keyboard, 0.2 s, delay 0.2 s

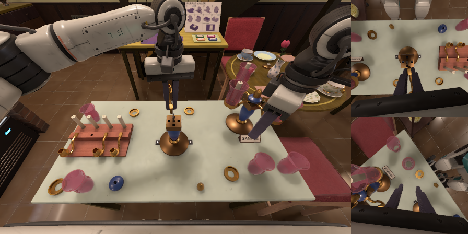R 253 325 223, 0 100 0, -71 0 -71, 45. L -16 322 325, 0 100 0, -99 0 -14, 13. Base. Head 0 50. Camera 552, 0 77 64, 100 0 0

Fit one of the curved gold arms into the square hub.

L> d1 f4 w1 e1 x13
